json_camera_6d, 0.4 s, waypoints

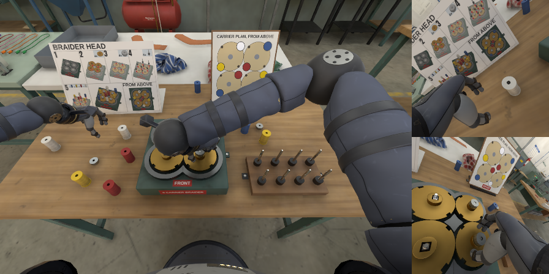R -22 46 548, 0 62 79, 55 -66 52, 50, tips 14 14 124, 24 79 125, 6 80 125, -10 40 65, -22 40 56. L -418 -34 673, 0 62 79, 4 79 -62, 50, tips 15 -14 124, 24 -79 126, 6 -79 125, -10 -40 66, -21 -39 59. Base. Head 0 52. Camera 568, 0 -62 -78
{"right": {"position": [-0.022, 0.046, 0.548], "rotation": [-0.837, -0.432, 0.337, 0.548, -0.658, 0.517], "gripper": 0.050, "thumb": [0.014, 0.014, 0.124], "index": [0.024, 0.079, 0.125], "middle": [0.006, 0.080, 0.125], "ring": [-0.010, 0.040, 0.065], "little": [-0.022, 0.040, 0.056]}, "left": {"position": [-0.418, -0.034, 0.673], "rotation": [0.999, -0.033, 0.021, 0.039, 0.785, -0.618], "gripper": 0.050, "thumb": [0.015, -0.014, 0.124], "index": [0.024, -0.079, 0.126], "middle": [0.006, -0.079, 0.125], "ring": [-0.010, -0.040, 0.066], "little": [-0.021, -0.039, 0.059]}, "base": [0.000, 0.000, 0.000], "head": [0.000, 0.902]}

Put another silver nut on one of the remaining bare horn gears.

{"right": {"position": [-0.021, 0.041, 0.541], "rotation": [-0.837, -0.431, 0.337, 0.548, -0.658, 0.517], "gripper": 0.050, "thumb": [0.014, 0.014, 0.124], "index": [0.024, 0.079, 0.125], "middle": [0.007, 0.080, 0.125], "ring": [-0.010, 0.040, 0.066], "little": [-0.022, 0.039, 0.059]}, "left": {"position": [-0.418, -0.034, 0.673], "rotation": [0.999, -0.033, 0.022, 0.039, 0.785, -0.618], "gripper": 0.050, "thumb": [0.015, -0.014, 0.124], "index": [0.023, -0.080, 0.126], "middle": [0.006, -0.080, 0.125], "ring": [-0.010, -0.040, 0.066], "little": [-0.021, -0.039, 0.060]}, "base": [0.000, 0.000, 0.000], "head": [0.001, 0.902]}
